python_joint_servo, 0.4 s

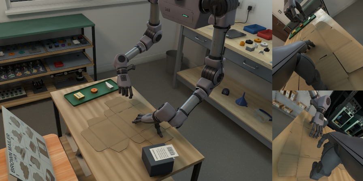R joints -21 11 91 -121 59 93, 285 -128 851, 5 12 -99, 42 90 13, 29, tips 16 16 108, 24 77 109, 5 44 75, -11 40 66, -27 38 60. L joints -5 5 68 -134 68 73, 312 112 776, 0 0 -100, -4 100 0, 96, tips 15 37 107, 29 -129 107, 5 -133 105, -19 -130 105, -45 -123 84. Torso joints 624. Base. Camera 1105 878 1742, -56 -63 -54, -77 64 4
right.servo_j([-0.364, 0.194, 1.585, -2.105, 1.022, 1.622])
right.gripper.move(0.029)
right.move_thumb(0.016, 0.016, 0.108)
right.move_index(0.024, 0.077, 0.109)
right.move_middle(0.005, 0.044, 0.075)
right.move_ring(-0.011, 0.040, 0.066)
right.move_little(-0.027, 0.038, 0.060)
left.servo_j([-0.085, 0.084, 1.181, -2.341, 1.194, 1.271])
left.gripper.move(0.096)
left.move_thumb(0.015, 0.037, 0.107)
left.move_index(0.029, -0.129, 0.107)
left.move_middle(0.005, -0.133, 0.105)
left.move_ring(-0.019, -0.130, 0.105)
left.move_little(-0.045, -0.123, 0.084)
torso.move(0.624)
base.move(0.000, 0.000, 0.000)

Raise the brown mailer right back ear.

right.servo_j([-0.102, 0.202, 1.299, -2.077, 1.051, 1.565])
left.servo_j([-0.078, 0.082, 1.137, -2.335, 1.172, 1.245])
left.move_thumb(0.014, 0.026, 0.115)
left.move_index(0.029, -0.123, 0.112)
left.move_middle(0.005, -0.128, 0.108)
left.move_little(-0.045, -0.123, 0.085)
torso.move(0.623)
